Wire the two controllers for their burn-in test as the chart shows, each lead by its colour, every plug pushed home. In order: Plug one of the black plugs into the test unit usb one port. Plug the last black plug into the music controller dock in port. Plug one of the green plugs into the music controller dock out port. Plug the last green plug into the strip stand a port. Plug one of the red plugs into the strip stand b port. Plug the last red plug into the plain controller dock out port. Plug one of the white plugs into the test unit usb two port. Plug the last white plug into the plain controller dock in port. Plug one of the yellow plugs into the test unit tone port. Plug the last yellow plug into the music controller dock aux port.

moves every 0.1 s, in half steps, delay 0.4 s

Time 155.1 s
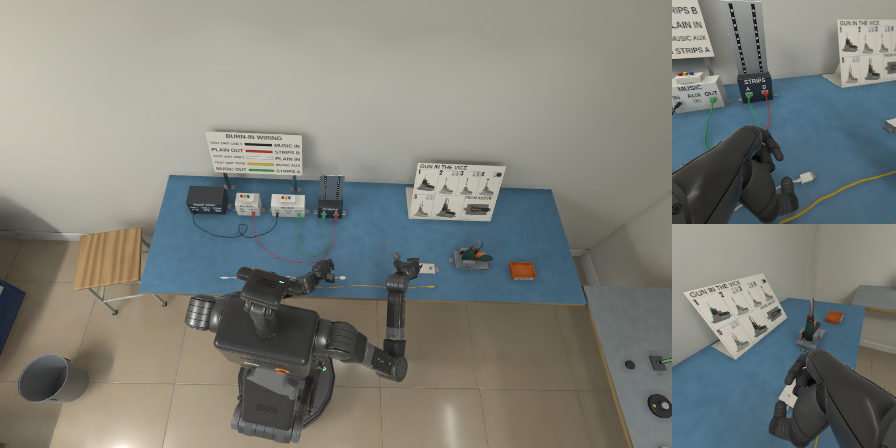C561 R590886424483576562597501525014t518527607i517567608m507544574r490541566l479539559e567879315 L516912418557582502503500400014t517473607i517432608m507456574r490460566l478461559e413892375

L537548505500502524500e555482524
R497498501 L543558506499502528500e562470543
L534556506500502524500e552464547
L520548504e533470539
L505536502500500504500e512480527
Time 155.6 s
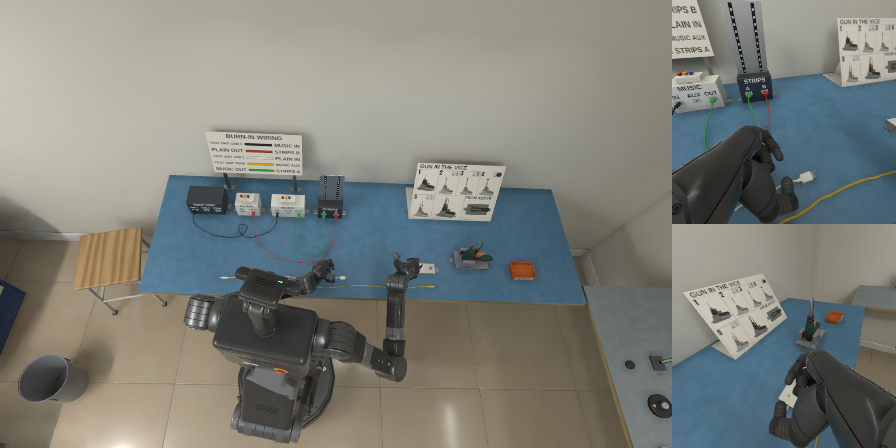C561 R590886424483576562597501525014t518527607i517567608m507544574r490541566l479539559e567879315 L517914419555584501503500400014t517473607i517432608m507456574r490460566l478461559e416891375

L497518501e504492515
hold
hold
hold
L500498500
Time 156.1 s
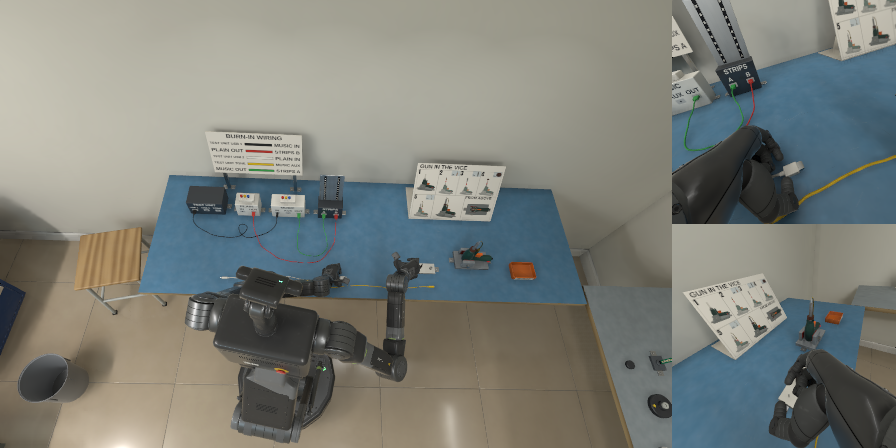C561 R590886424483576562597501525014t518527607i517567608m507544574r490541566l479539559e567879315 L525928420541591501502500400014t517473607i517432608m507456574r490460566l478461559e426884385

hold
L498500499
L497502501e500494509
L497504501t500495500i500505500e501492512
hold
Li501505500
Li501505500
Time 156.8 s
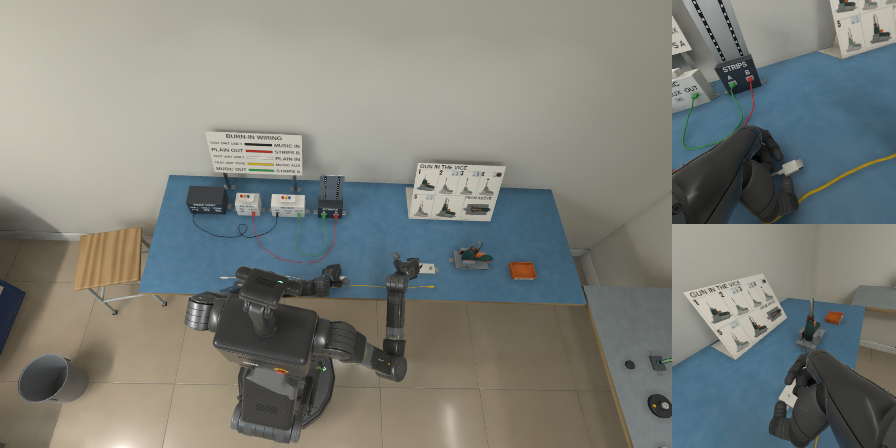C561 R590886424483576562597501525014t518527607i517567608m507544574r490541566l479539559e567879315 L525929420541591501502500400014t517473607i517432608m507456574r490460566l478461559e426884386

Li501505500
L497502503t500498500i501505500
Lt500500499i500502499
Lt500497498i500505498m500501498r500499498l501500498
Lt500496498m500500497r500500497
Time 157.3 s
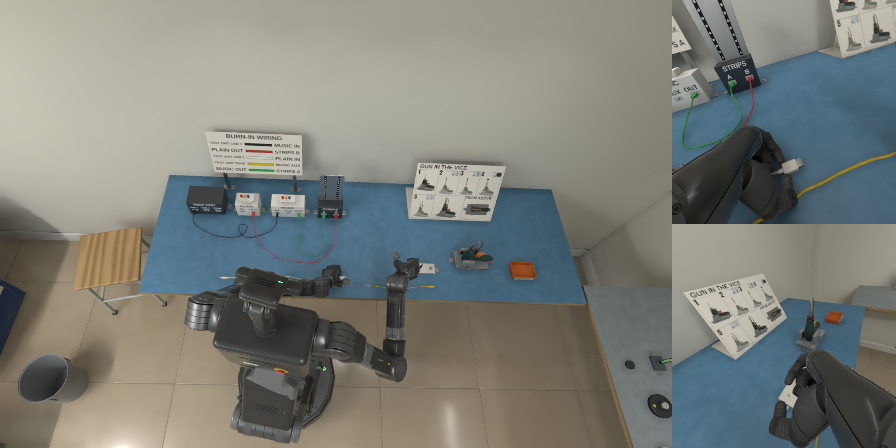C561 R590886424483576562597500525014t518527607i517567608m507544574r490541566l479539559e567879315 L525929419541591501502500400007t518469607i518438608m507456574r490460566l478461559e426883387

Lm500500497r500500497l501500497
Lm500500497r500500497
Li501505498m500500497r500500497l500500498
Lm500500497r500500497l500500498
L497500501i501504498r500500499
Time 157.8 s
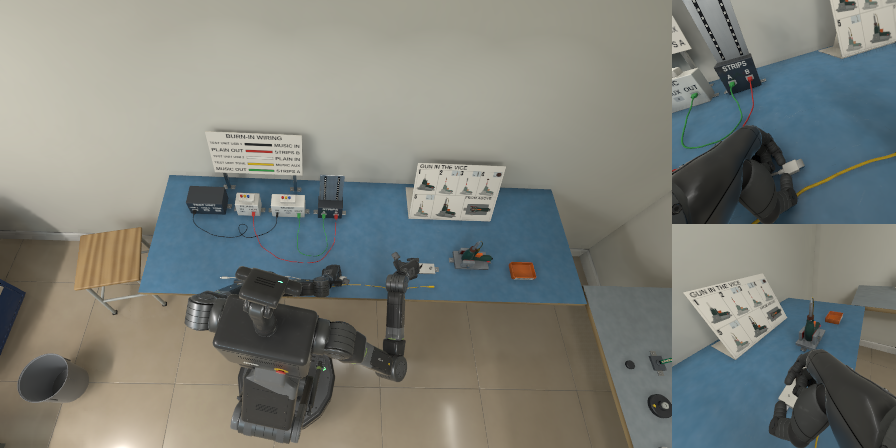C561 R590886424483576562597501525014t518527607i517567608m507544574r490541566l479539559e567879315 L524930420541591501502500400005t518468606i518441608m507456572r490460564l479461558e426883387

Lt499501499i500499499m500500502r500500502l500500501e500494509
Lt499504500i499493499m500500506r500500502
Lt499506501i499492499r500500502
Lt499506502i499492500m499500504r500500502l500500502
Lt499505501i499497501r500500502
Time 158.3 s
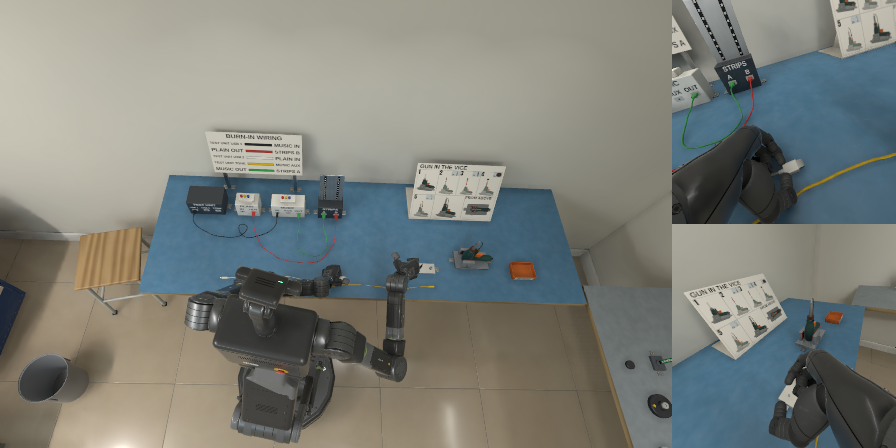C561 R590886424483576562597501525014t518527607i517567608m507544574r490541566l479539559e567879315 L524929420541591501502500400004t518468607i518441608m507456567r490460561l479460555e426883387

Lt499504500i500499500m500500501r500500502l500500502
Lr500500502l500500502
hold
L498498499e502492510
L498496499e502488516
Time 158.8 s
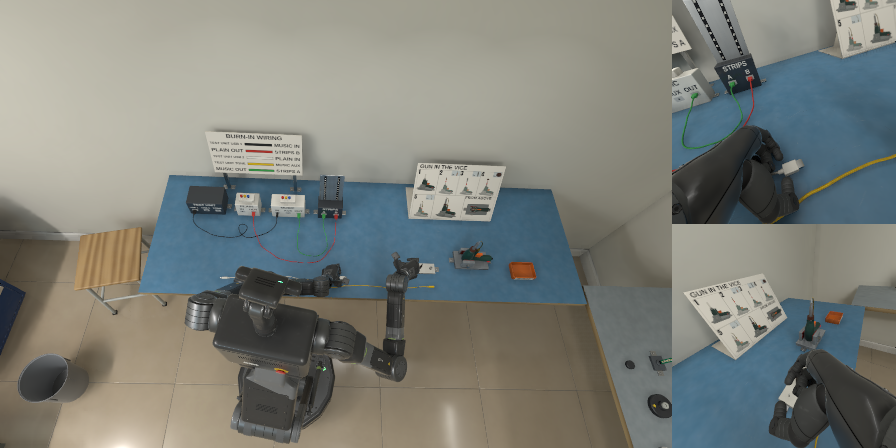C561 R589886424483576562597501525014t518527607i517567608m507544574r490541566l479539559e567879315 L524929420541591501502500400015t518474607i517432608m506456574r490460564l478461558e426882389

L497494501e503488519
Lt500499500e503492512
Lt500498500
L500496500
hold
hold
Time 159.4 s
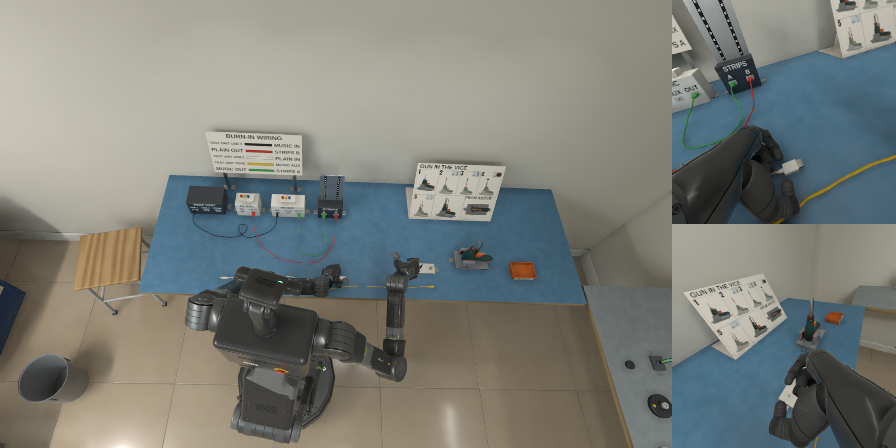C561 R590886424483576562597501525014t518527607i517567608m507544574r490541566l479539559e567879315 L524929420541591501502500400017t517476607i517432607m506456574r490460566l478461559e426881391

hold
L497500501500502500500
L495502502500504500500e495490515
L495502502500504500500e496486520
L497502501e500488515
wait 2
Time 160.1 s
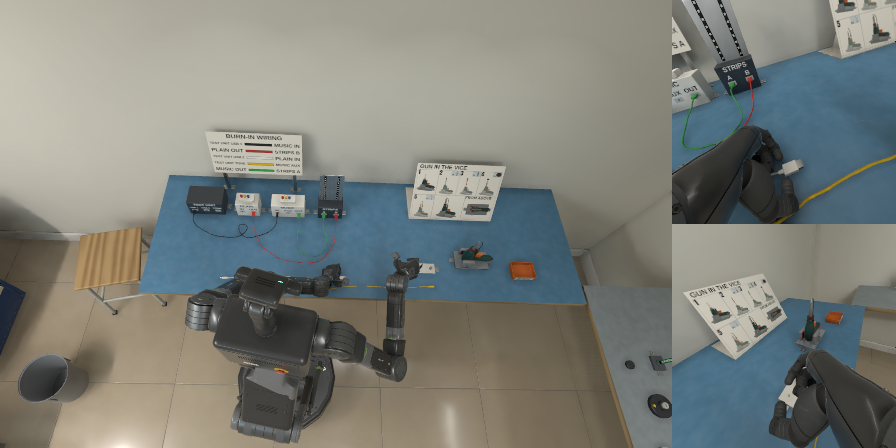C561 R590886424483576562597501525014t518527607i517567608m507544574r490541566l479539559e567879315 L524929420541591500501500400015t517474607i517432607m506456574r490460566l478461559e426880392

L497500501
Lt500496500i500505500
hold
hold
Lt500498500i500505500
Lt500498500i501505500
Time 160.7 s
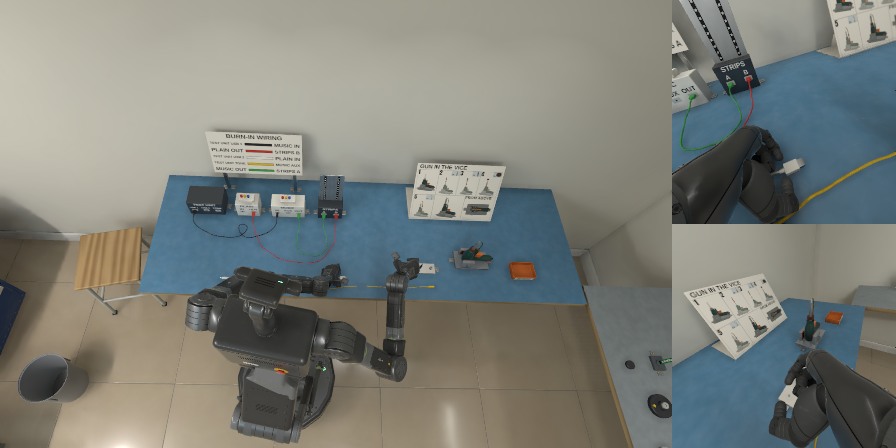C561 R590886424483576562597501525014t518527607i517567608m507544574r490541566l479539559e567879315 L524929420541591500499500400015t517474606i517432607m506456574r490460566l478461559e425878395

hold
Lt500497500i501505500
Lt500501500i500501500
Lt500498499i500502498m500500498r500499498l501500499
Li500502498m500500497r500500497l501500497
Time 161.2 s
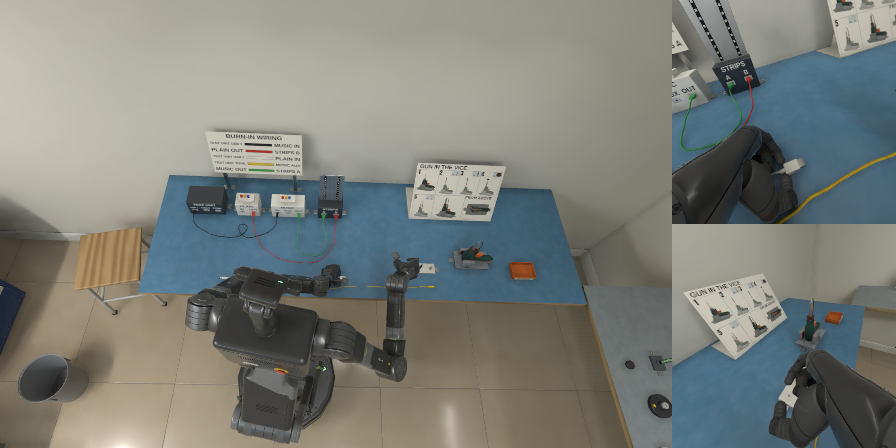C561 R590886424483576562597501525014t518527607i517567608m507544574r490541566l479539559e567879315 L524930420541591500499500400007t518469606i518440608m507456574r490460566l478461559e425878395

Lt500497499i500502499m500500497
Lm500500497r500500497
Lm500500497l500499498
Lm500500497
Lr500499499
L497480501500498500500t500498499i501504498r500499499l500500499
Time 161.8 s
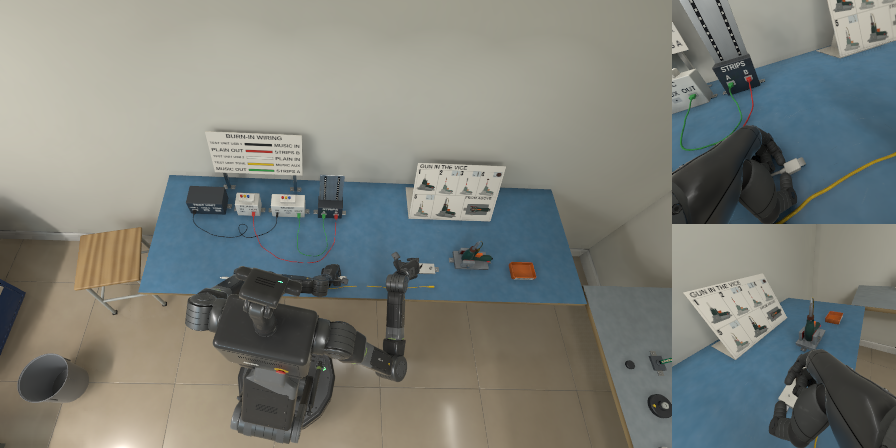C561 R590886424483576562597501525014t518527607i517567608m507544574r490541566l479539559e567879315 L524930420541591500499500400004t518468606i518441607m507456572r490460563l479460557e425878395

L497448501500492500500t500497499i501505498m500500498r500499498l500500498e502486514
L482420505501486498500t500496498i501506498m500500497r499500497e495478526
L458410512499480497500r499500497l500499498e479480528
L428420521499474497500t500494497i501507497m500500497r500499498l500499498e457490523
L408442525501472498500t500493497i501508496m500499498r500499498e443498516
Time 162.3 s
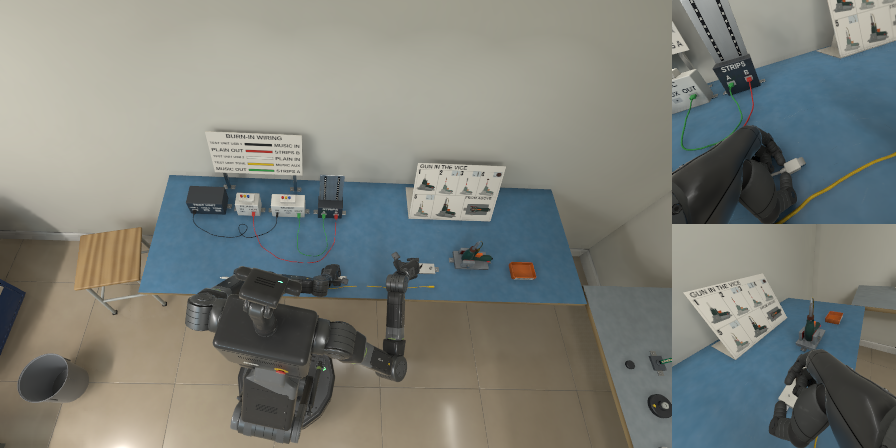C561 R590886424483576562597501525014t518527607i517567608m507544574r490541566l479539559e567879315 L524929420541591500500500400004t518467606i518441608m507456568r490459561l479459555e425878395

L393460529501472498500t500492496i502509495m500499498e430502511
L390472532501472498500t500491495i502510495r500499499l500500499e423504506
L388478532501472498500t501490494i502510494e421502500
L388482532501472498500e420498498
L388482532501472498500e419496495
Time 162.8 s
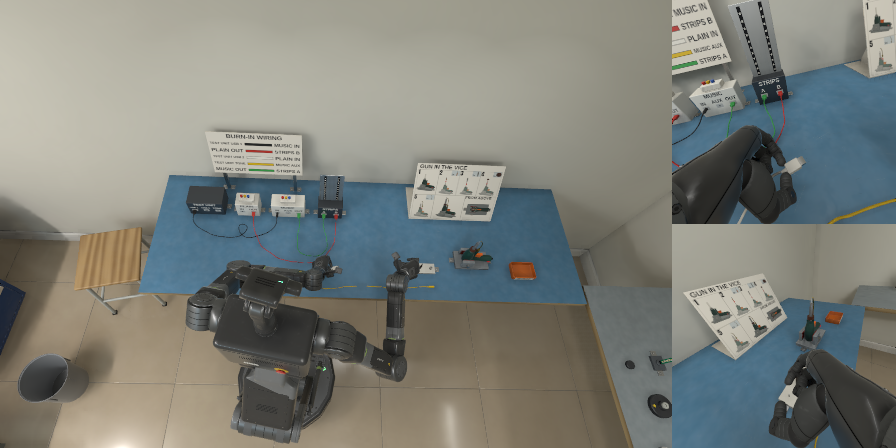C561 R590886424483576562597501525014t518527607i517567608m507544574r490541566l479539559e567879315 L514910423542591507516500401004t518467607i518442608m507456564r490458557l478459552e417875401

L390480532502472496500e422494494
L390480532502472496500e422490490
L388480532501472498500e422486488
L390480531501474498500t500491495e426482485
L390484532501474498500t500492496i502509495e425480482
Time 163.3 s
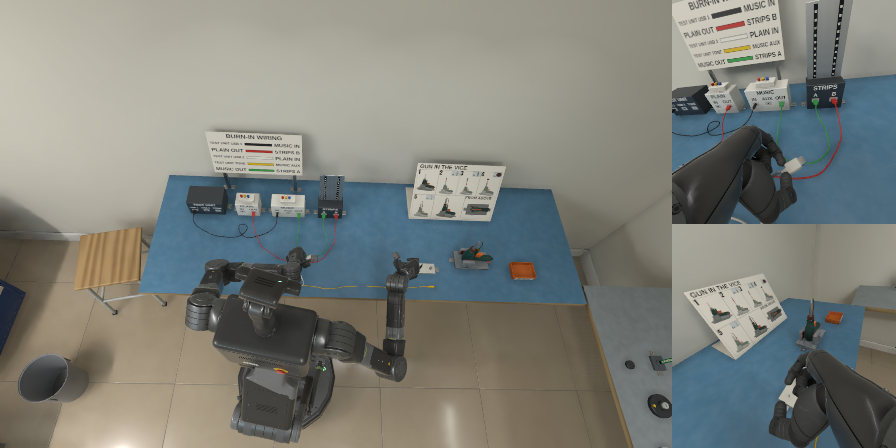C561 R590886424483576562597501525014t518527607i517567608m507544574r490541566l479539559e567879315 L482903432540589519542500409004t518467607i518442608m507455563r490457556l478459551e396874401

L390486532501472498500t499496498i501506497r499499499e426478480
L390490532501472498500i501505497e429474478
L390496532500474500500t500496497e431472474
L390500532497474501500e435470474
L387504533497472501500e440470473
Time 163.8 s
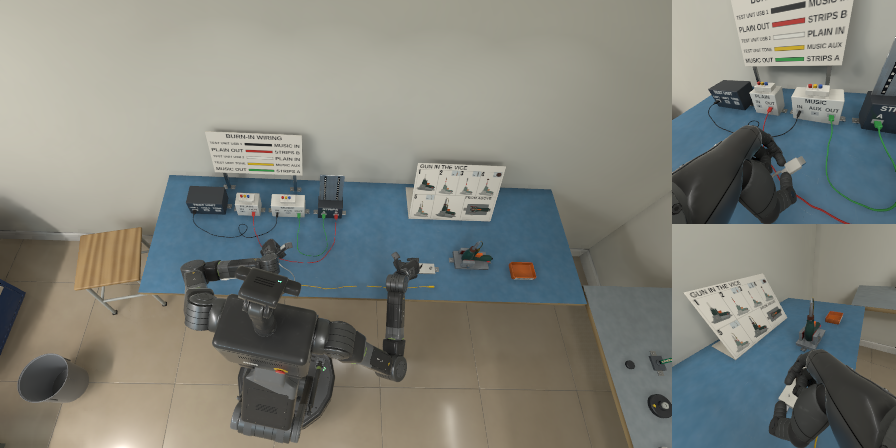C561 R589886424483576562597501525014t518527607i517567608m507544574r490541566l479539559e567879315 L454898441537588529563500422004t518467607i518442608m507455563r490457556l478459551e375871398

L390506532497472501500e446470474
L390508532497472503500e450468476
L391508533497472503500e456468476
L389510534497472501500e459468478
L391510533497474501500e463470479
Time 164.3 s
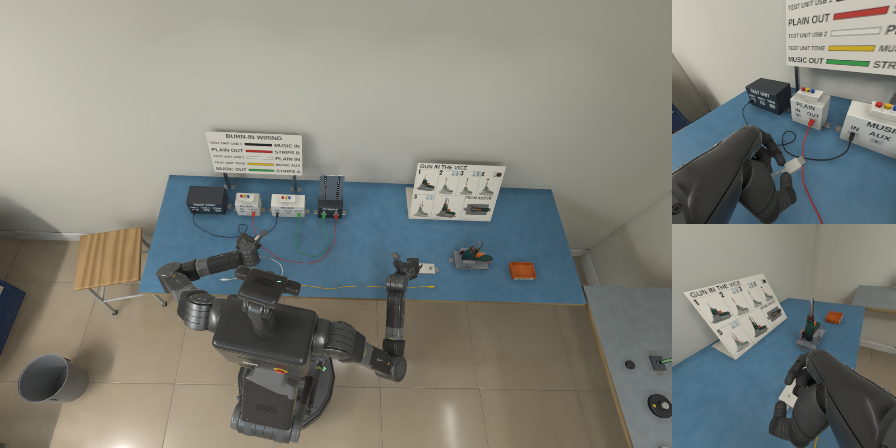C561 R589886424483576562597501525014t518527607i517567608m507544574r490541566l479539559e567879315 L425897450529588537580499440004t518467607i518442608m507455563r489457556l478459551e357863391

L391510533497472501500e469472482
L391508533498472504500
L393510536497472503500
L396516537497474501500i501506497
L404528545497474501500
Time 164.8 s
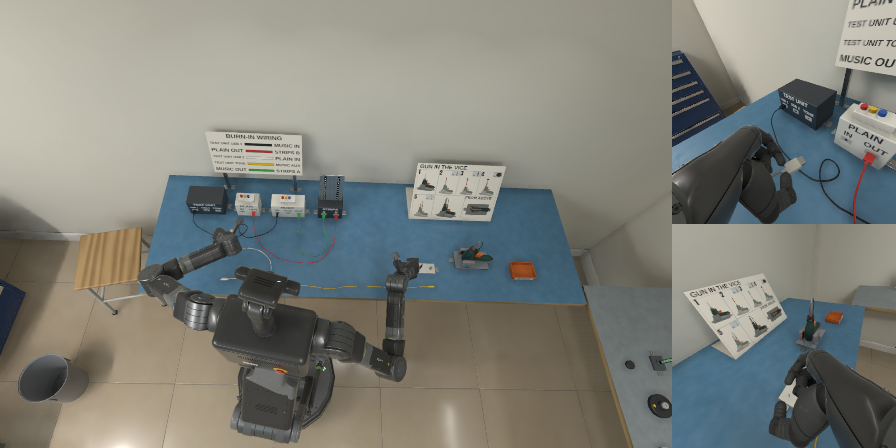C561 R589886424483576562597501525014t518527607i517567608m507544574r490541566l479539559e567879315 L398900458520589540591499459004t518467607i518442608m507455563r489457556l478459551e346855385

L420548552497472501500t500495497
L448562558497474501500t500494497i502508496e546532540
L480570561498476504500t500493496
L499560556498482504500t500492496i502509495
L508542552499488502500t500491495i501510494
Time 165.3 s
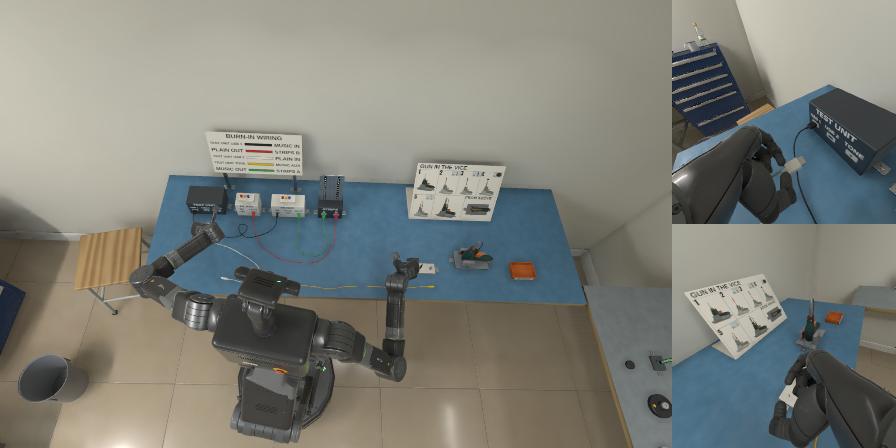C561 R589885424483576562597500525014t518527607i517567608m507544574r490541566l479539559e567879315 L370903467508591542598499482004t518467607i518442608m507455563r489457556l478459551e342851383

L505520537t501490495i502511494
L505506518i502511494
Lt501492496i502509495
Lt500495497i499507496
Lt500496498i500505497
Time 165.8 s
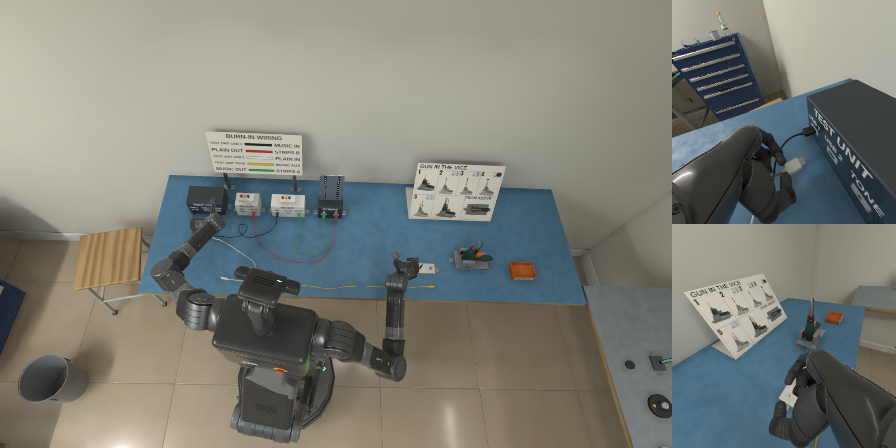C561 R589886425483576562597500525014t518527607i517567608m507544574r490541566l479539559e567879315 L360920483499592540600500504004t517467607i518442608m507455563r489457556l478459551e357860394

hold
hold
hold
L503498499
hold
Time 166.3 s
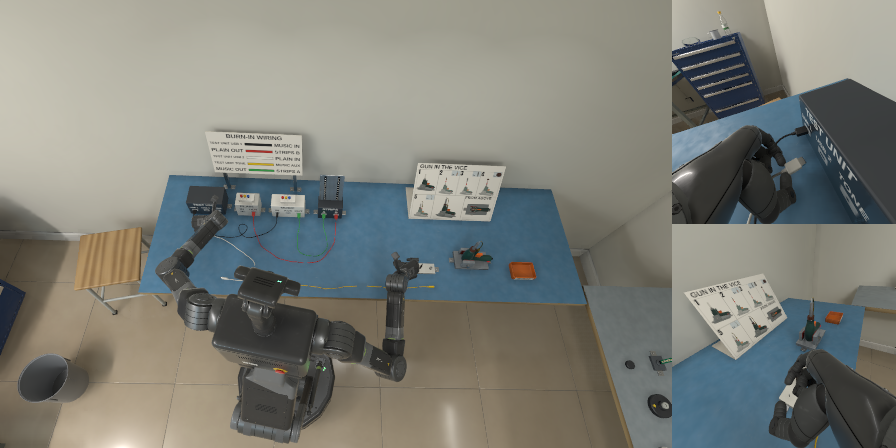C561 R589886424483576562597500525014t518527607i517567608m507544574r490541566l479539559e567879315 L361921485498592540600500504004t518467607i518442608m507455563r489457556l478459551e359861395

hold
hold
L497494516496508500500
L497492531492516499500
L498492534494514499500
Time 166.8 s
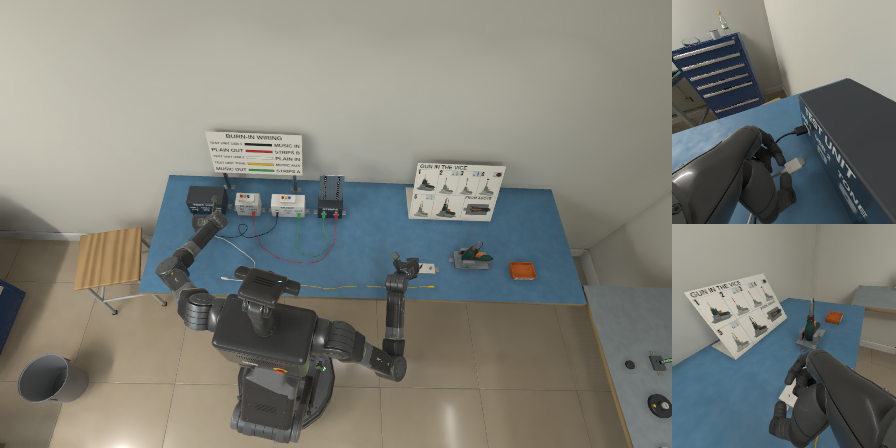C561 R589886425483576562597500525014t518527607i517567608m507544574r490541566l479539559e567879315 L361921485498592540600500504004t517467607i518442608m507455563r489457556l478459551e359861395

L500494524
L501496513
L500498509
L499498506
L499496506t501495497i501506497
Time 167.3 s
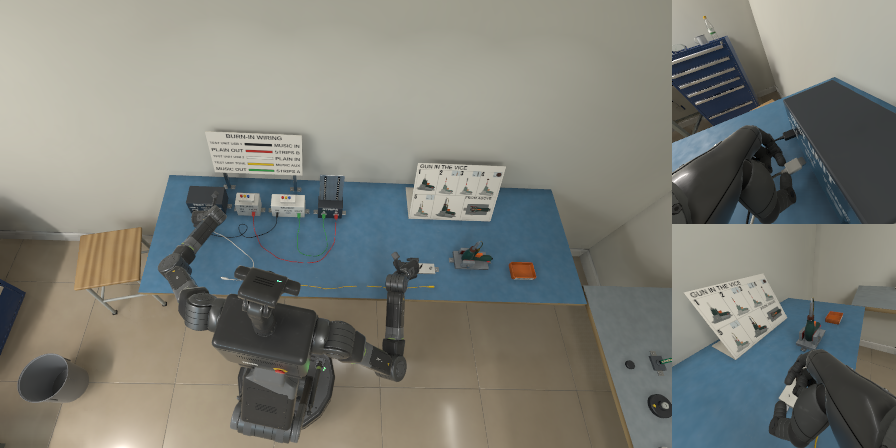C561 R589886425483576562597500525014t518527607i517567608m507544574r490541566l479539559e567879315 L361920491502593536600500496004t517467607i518442608m507455563r489457556l478459551e361859398

L501498507i501507497
Lt502493496i501508496
Lt503492495i502509495
L500498504t503491495i502510494
Lt503490495i502511494
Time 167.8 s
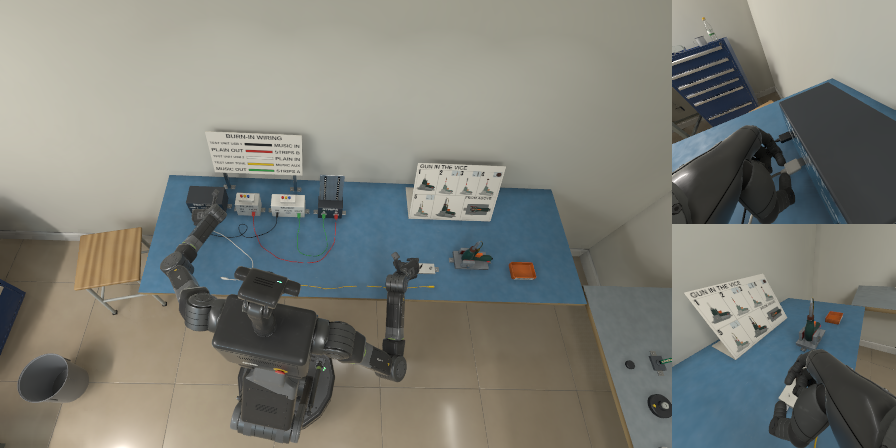C561 R589885424483576562597500525014t518527607i517567608m507544574r490541566l479539559e567879315 L360920492501593536600500496004t516467607i518442608m507455563r489457556l478459551e363859400

hold
L499498502
L500498496
L500498491
L497500488t502492495i502509495
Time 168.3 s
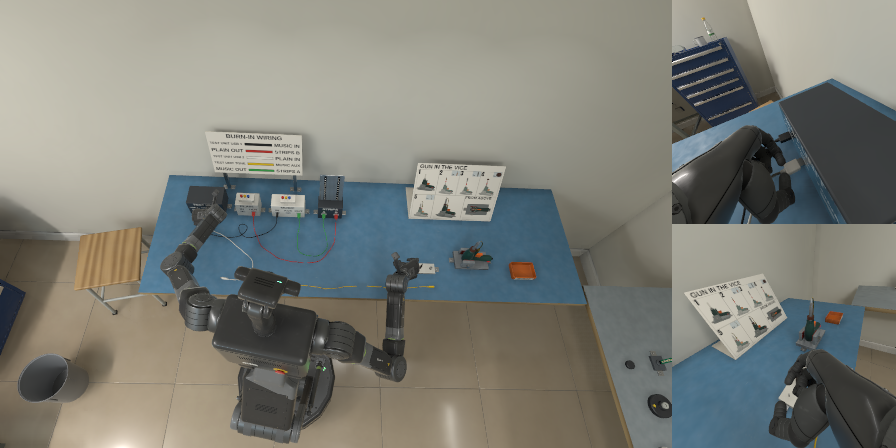C561 R589885424483576562597500525014t518527607i517567608m507544574r490541566l479539559e567879315 L361920492501593536600500496004t516467606i518441608m507455563r489457556l478459551e363859400

L497500488t501495497i501506497
Lt501496497i501505497
hold
hold
hold
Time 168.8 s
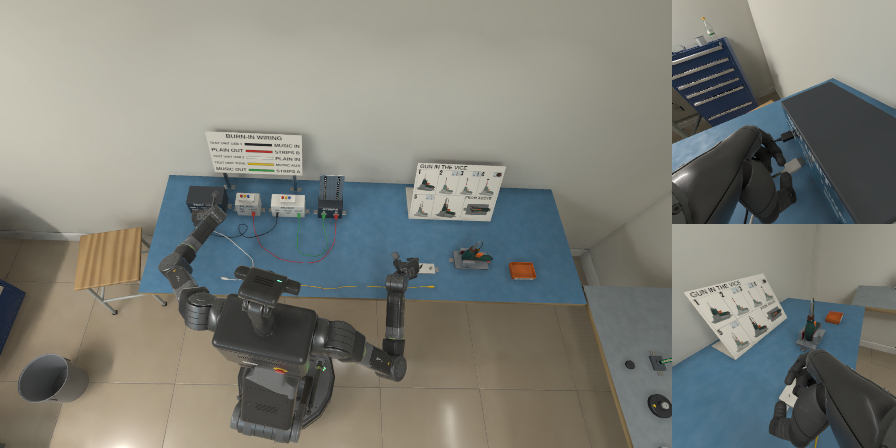C561 R589886425483576562597500525014t518527607i517567608m507544574r490541566l479539559e567879315 L360920491502593537600500496004t518467607i518442608m507455563r489457556l478459551e362859399

hold
hold
L501496498
hold
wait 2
L502498505506506501500
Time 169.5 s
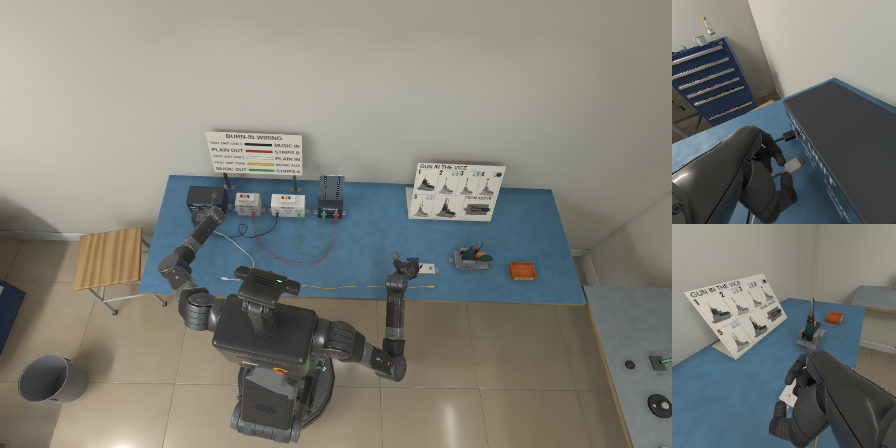C561 R589886425483576562597500525014t518527607i517567608m507544574r490541566l479539559e567879315 L360920490502593537600500496004t519467607i518442608m507455563r489457556l478459551e361859398

L505498509511510500500
L503498508509508500500
L499498506504504500500
L499498506
L501498507
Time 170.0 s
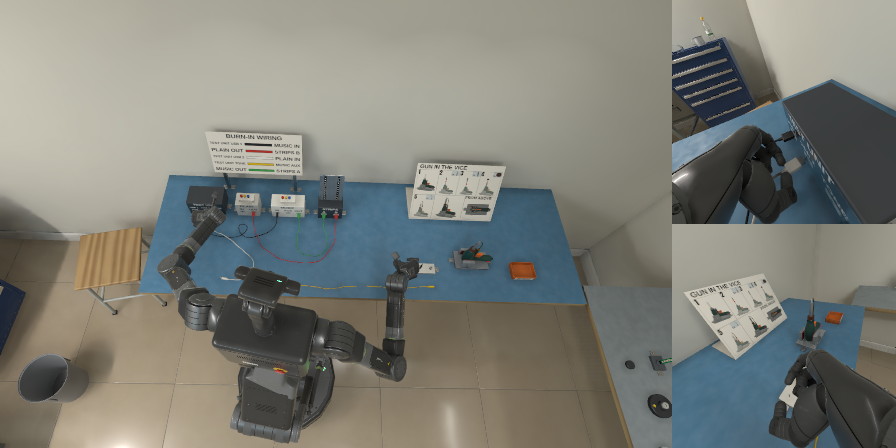C561 R589886425483576562597500525014t518527607i517567608m507544574r490541566l479539559e567879315 L361920491502592539600500493004t519467607i518442608m507455563r489457556l478459551e361859398

Lt499495497
Lt500494497i501507497
Lt500493496i501508496
Lt501492496i502509496
L499498502t501491495i502510494
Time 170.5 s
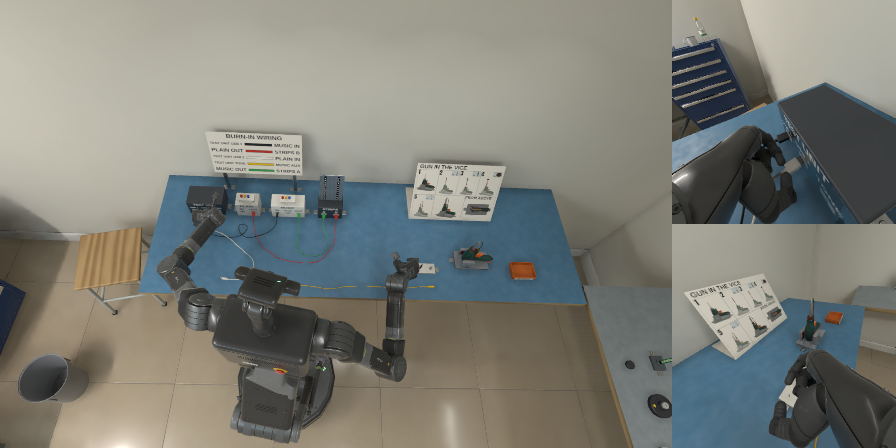C561 R589886424483576562597500525014t518527607i517567608m507544574r490541566l479539559e567879315 L361920492504591541600500491004t518467607i518441608m507455563r489457556l478459551e360860397

L499498497t501490495i502511494
L500500491
L499500487t501492495i502509495e489494495
L499498487t500495497i501506497
Lt500496497i501505497
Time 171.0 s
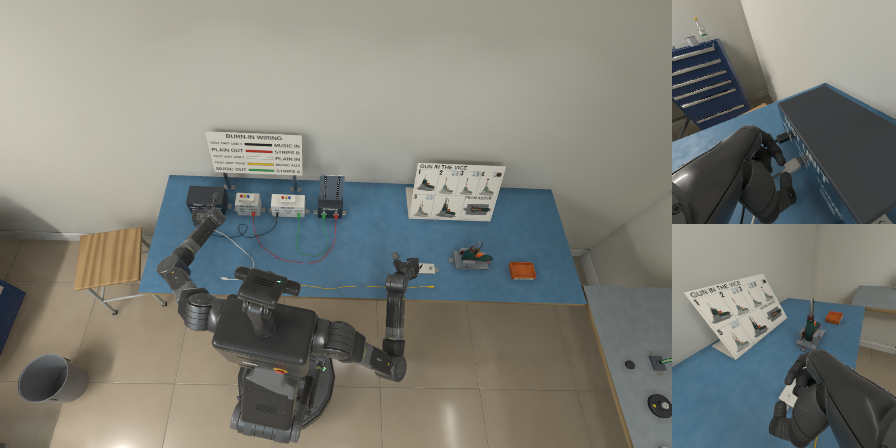C561 R589886424483576562597500525014t518527607i517567608m507544574r490541566l479539559e567879315 L361919492504591542600500491004t518467607i518441608m507455563r489457556l478459551e360860397

hold
hold
L500498504502498501500
L502498510504496500500
L502498510
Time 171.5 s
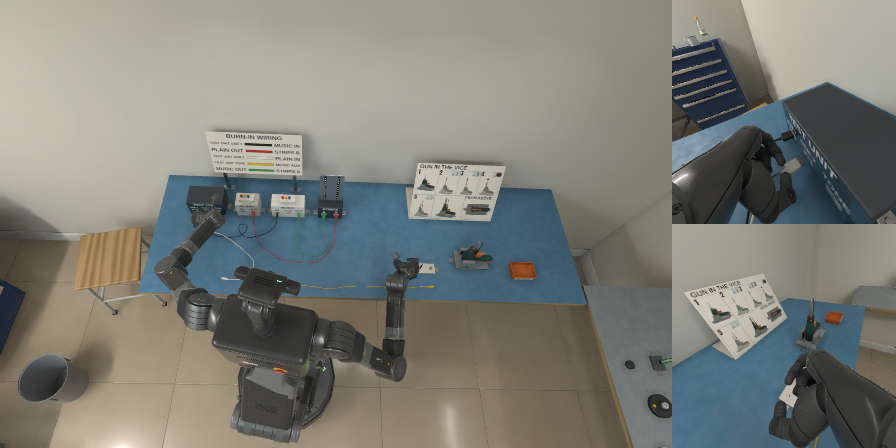C561 R589886424483576562597500525014t518527607i517567608m507544574r490541566l479539559e567879315 L361919490504591542600500491004t518467607i518441608m507455563r489457556l478459551e358859396

L500498509
L501498507
L500498504
L500498504i501506497
Lt501495497i501507497
Lt501494496i501508496
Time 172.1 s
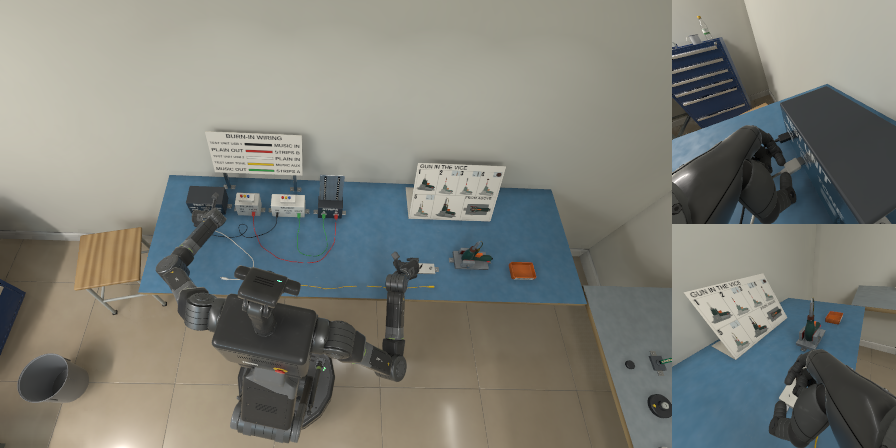C561 R589886425483576562597500525014t518527607i517567608m507544574r490541566l479539559e567879315 L361919492503590543600500492004t518467606i518441608m507455563r489457556l478459551e360859397

Lt501492496i502509496
Lt501489494i502512494
Lt503483490i504517489m500500501r500501501l501500501
L500498504500502500500t503480488i504520487
Lt503479487m499500500
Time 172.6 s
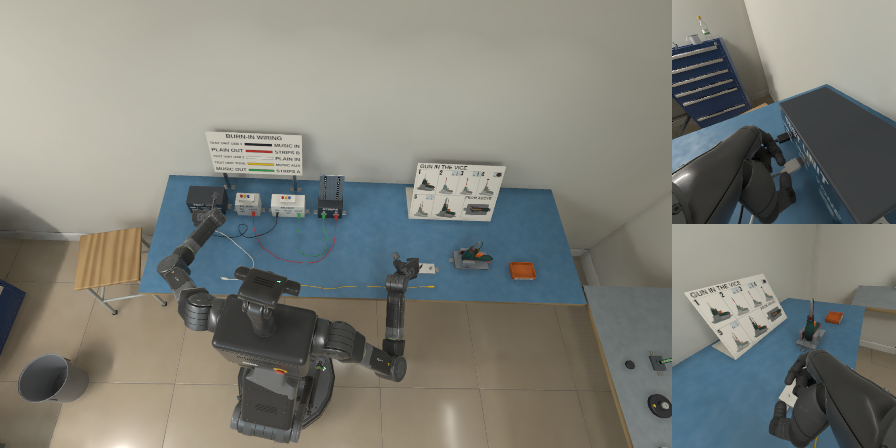C561 R589886424483576562597500525014t518527607i517567608m507544574r490541566l479539559e567879315 L361919493503590543600500493004t517467606i518441608m507455563r489457556l478459551e361859397

L500498504500504500500m500500499r500499499l500500499
L500498504500504500500i504521486
L499498506500506500500
L499498508500508500500
L499498508500510500500
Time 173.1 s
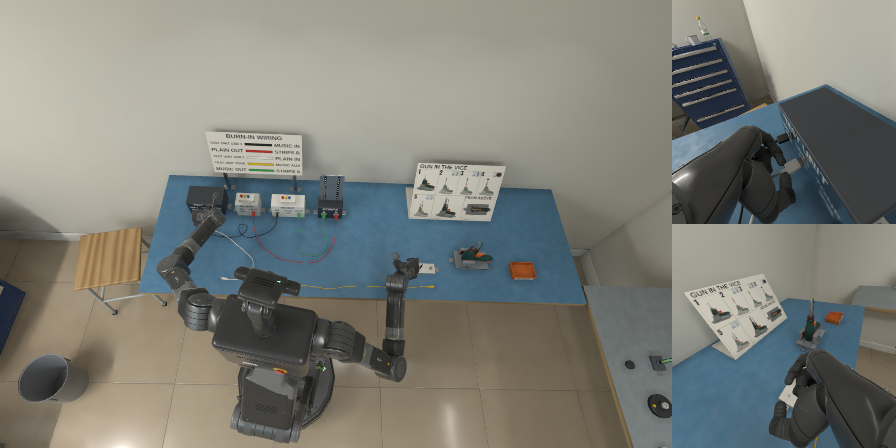C561 R589885424483576562597500525014t518527607i517567608m507544574r490541566l479539559e567879315 L361919493503590543600501492004t517467607i519441609m506455563r490458557l478459552e360859397

hold
L500500509
hold
hold
L501498512503502499500
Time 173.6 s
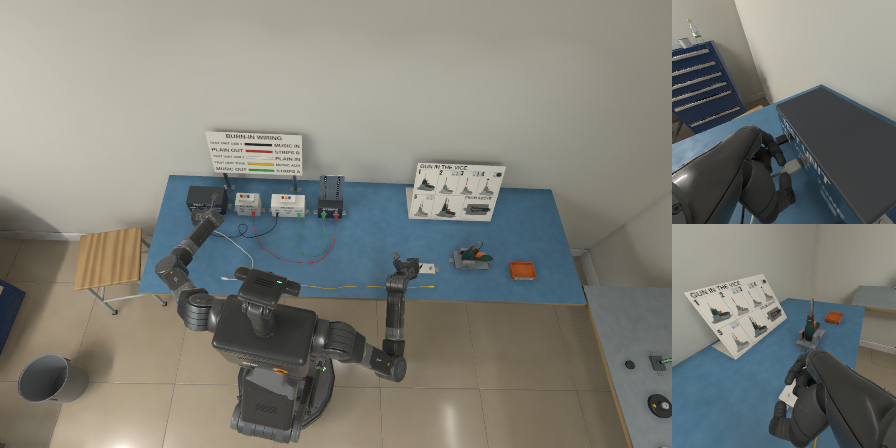C561 R589885424483576562597500525014t518527607i517567608m507544574r490541566l479539559e567879315 L360919493505590543599501486004t517467607i518442609m507455563r490457556l478459551e359859396

L502500514
L501500518504500500500
L502498521504500500500
L502498521504502500500
L504498521504502500500
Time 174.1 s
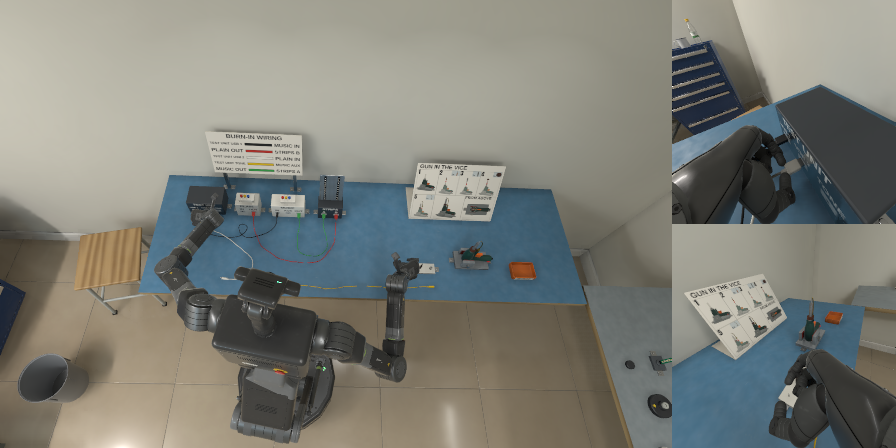C561 R589885424483576562597500525014t518527607i517567608m507544574r490541566l479539559e567879315 L360919493506590543599501485004t516467607i518442609m507455563r490457556l478459551e359859396

hold
hold
hold
hold
L501498507t504482489i504518487
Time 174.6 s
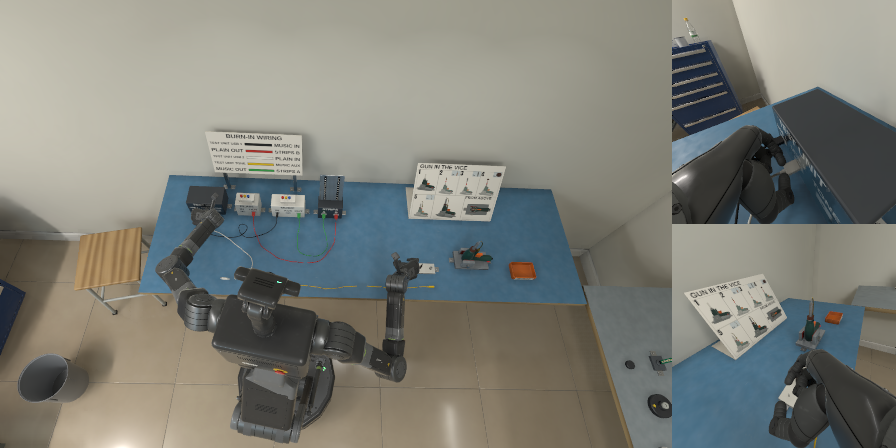C561 R589885424483576562597500525014t518527607i517567608m507544574r490541566l479539559e567879315 L360920495506589546599501485004t515467607i518441609m507455563r490457556l478459551e360859397

L501498503500500500500t504484491i503516489
L499498497t503486492i503515490
L499498493t503487493i503514492
Lt502488493i502513492
Lt502492496i502509495
Lt501493496i502507495
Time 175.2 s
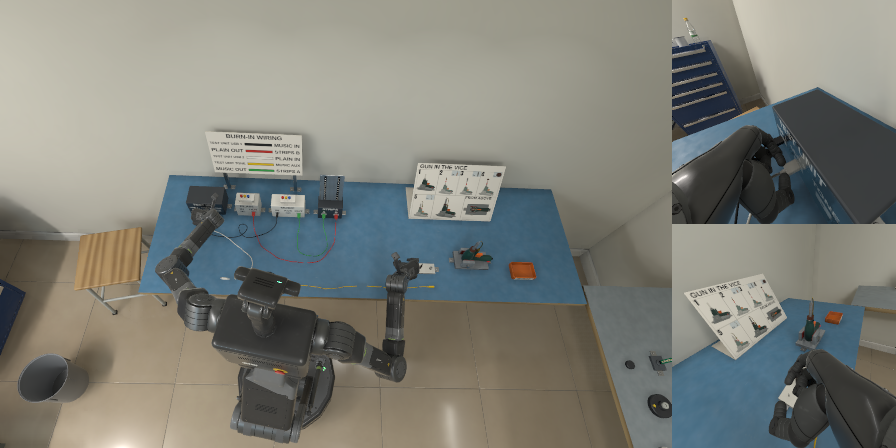C561 R589885424483576562597500525014t518527607i517567608m507544574r490541566l479539559e567879315 L360919495506589546599501485004t516467607i518442609m507455563r490457556l478459551e359859396

Lt500495497i501506497
L499498497
hold
L499498497i501505497
L497498497t500496497l501500501
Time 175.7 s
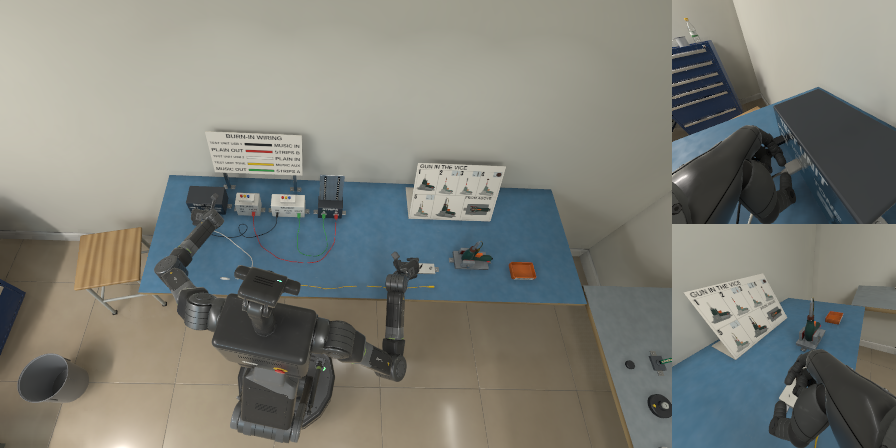C561 R589886425483576562597500525014t518527607i517567608m507544574r490541566l479539559e567879315 L360919494506589546599501485004t517467607i519442609m507455563r490457556l478459551e359859396

Lm500500501
L501498498t501496498i501505498r500500501
hold
Li501504498
R492506488t499502499i500498499 Lt500498499i500502499
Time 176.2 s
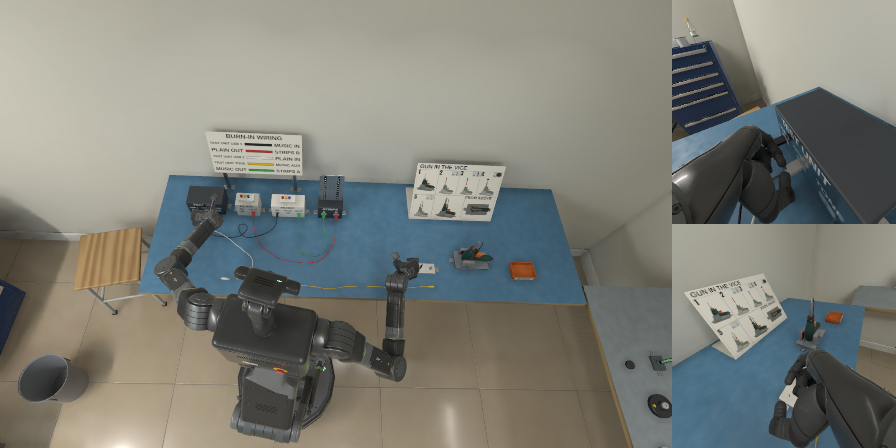C561 R589886425483576562597500525014t518527607i517567608m507544574r490541566l479539559e567879315 L360919494505589546599502485001t517465606i519444608m507455563r490457556l478459551e358859395

R475520467t500504498i501496498m500500498r500500498l500500499 Lt500500499i500500499r500500499
R462530448500494500500t500501499i500499499m499500500r500499500l500500501 Lt500501500i500499500
R458534442502484501500t500502499i500498499m500500499r500500499l500500499 Lt500502501i500498500
R458534442504474502500t500499501i500501501m500500501r500500501l500500501 Lt500503500i500497500
R462532448504468502500e497466411 L500496500t500507501i499492500m500501503r500502502l500501502
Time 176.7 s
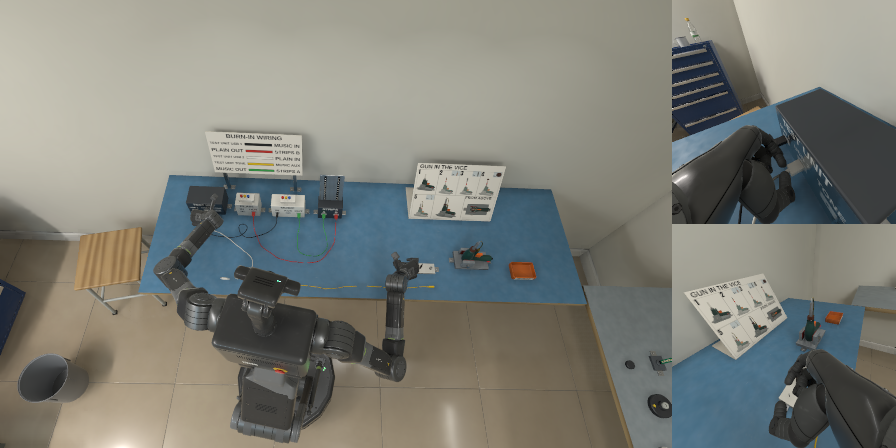C561 R589886424483576562597500525013t518527607i517567608m507544574r490541566l479539559e567879314 L360919494505589546599501486001t517465606i519444608m507455564r490457557l478459551e358859395

R463532449504466500500e508454416 L501480494t500507500i499491500m500501507r500501504l500501504
R464532452504464500500e514444423 L499456482t500504500i499493500m500501507r500501503l500501503
R464532452502464501500 L500438465503504499500m500500506r500501506l501501505
R464528452500464500500 L498430449506512496500m500500504l501501504
R463530451497464497500 L512432438511522494500r500501504l501501504e420448439
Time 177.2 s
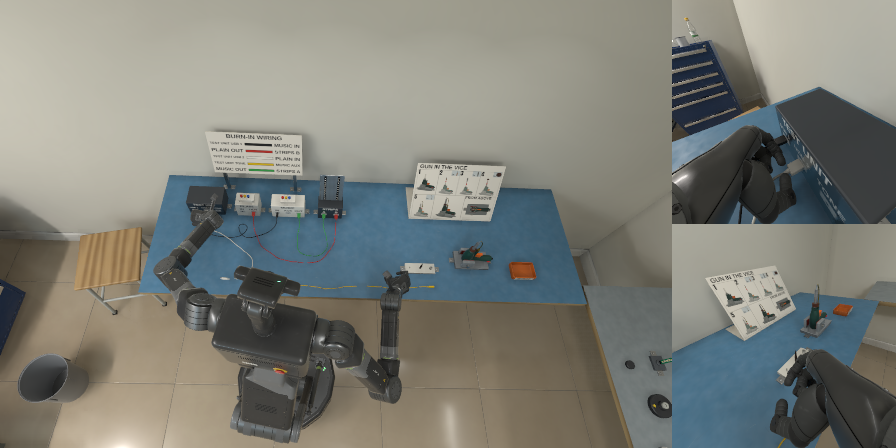C561 R578895410473575560591500541010t517529606i518565607m506544574r490540566l479539559e561877294 L360919493506589546599501485007t517469606i518440608m507455564r490457557l478459552e358859395

R462530453494466493500 L530438437517528492500r500500502
R464530453492466492500 L550448441517532490500m500500501r500500502
R463530455492464492500 L562456449517532492500
R466530459492466492500 L570460454514532493500
R469528462492470494500 L577462459509534495500
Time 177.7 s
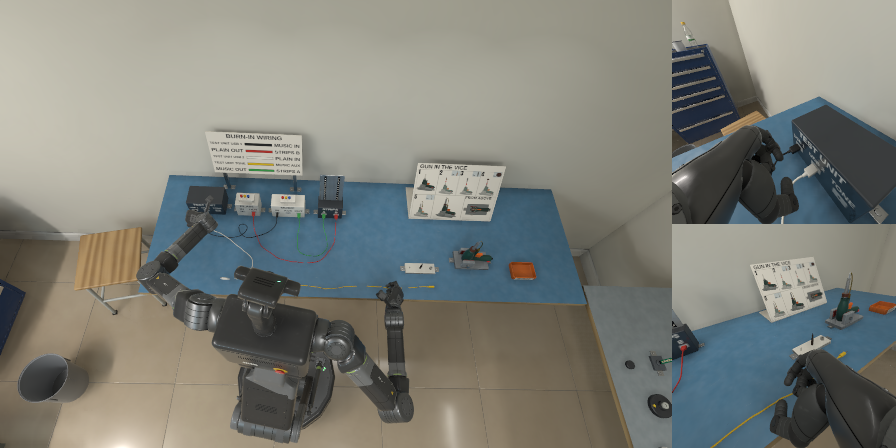C561 R568903397456575549574499567011t517529606i518566607m506544574r490540566l479539560e567860278 L361904484511586549597501478014t517473606i517433608m507456573r490459564l479461558e344851386

R477518472495480496500 L576464461503536497500
R488508488498490499500 L573466464503536497500
L565470467503532499500
L553476473501526498500
R501500503498500499500 L536482483501518498500
